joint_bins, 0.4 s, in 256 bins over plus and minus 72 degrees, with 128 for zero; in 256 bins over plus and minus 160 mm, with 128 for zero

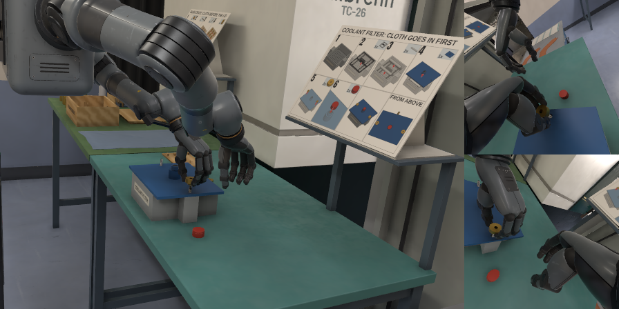R joints 35 83 -72 131 29 -34 49, 458 -182 967, 0 -1 -100, 82 58 0, 36, tips 17 21 124, 26 72 124, 6 73 125, -15 73 121. L joints 37 43 -77 120 27 -50 31, 409 -46 924, 0 0 -100, -50 87 0, 21, tips 16 -27 123, 25 -65 124, 6 -65 125, -14 -60 121. Torso joints 786. Base. Camera -104 -1200 1366, 46 84 -28, 89 -45 10

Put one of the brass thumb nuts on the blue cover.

128 128 128 128 128 128 128 95 128 128 128 128 128 128 128 128 128 128 128 128 128 128 128 127 128 129 128 17 128 128 128 128 128 128 128 128 128 128 128 128 128 128 128 128
